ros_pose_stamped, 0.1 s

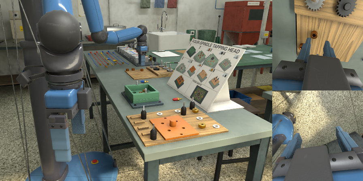R 258 -698 156, 0 0 -100, 0 -100 0, 94. L 383 462 67, 1 -1 -100, 34 -94 1, 36. Base. Camera 412 -1112 415, -4 94 -33, 100 4 0
right_pose: {position: {x: 0.2578, y: -0.6977, z: 0.1560}, orientation: {x: -1.000, y: 0.000, z: 0.000, w: 0.000}}
right_gripper: {position: 0.0940}
left_pose: {position: {x: 0.3831, y: 0.4618, z: 0.0672}, orientation: {x: 0.985, y: 0.175, z: 0.002, w: 0.003}}
left_gripper: {position: 0.0360}
base: {forward: 0.0000, left: 0.0000, turn_left: 0.000}

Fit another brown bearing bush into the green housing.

right_pose: {position: {x: 0.2577, y: -0.6981, z: 0.1558}, orientation: {x: -1.000, y: 0.000, z: 0.000, w: 0.000}}
left_pose: {position: {x: 0.3844, y: 0.4755, z: 0.0570}, orientation: {x: 0.985, y: 0.175, z: 0.003, w: 0.000}}
base: {forward: 0.0001, left: -0.0001, turn_left: 0.000}
